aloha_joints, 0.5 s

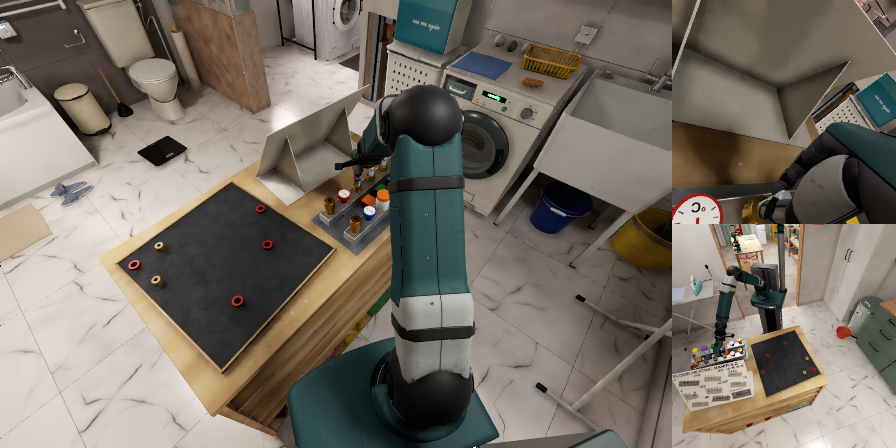R joints 14 40 98 5 0, 673 -138 104, 0 0 -100, 97 -24 0, 1, tips 18 36 125, 16 58 125, 7 45 69. Torso joints 713. Base. Head -18 52. Camera 12 150 778, 59 -19 -79, -31 -95 0
[0.247, 0.705, 1.703, 0.085, 0.000, 0.01, 0.018, 0.036, 0.125, 0.016, 0.058, 0.125, 0.007, 0.045, 0.069, 0.713, 0.000, 0.000, 0.000, -0.317, 0.904]

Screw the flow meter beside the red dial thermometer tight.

[0.250, 0.705, 1.703, 0.085, -0.001, 0.09, 0.012, 0.030, 0.125, 0.019, 0.064, 0.125, 0.007, 0.045, 0.068, 0.713, 0.000, 0.000, -0.001, -0.316, 0.905]
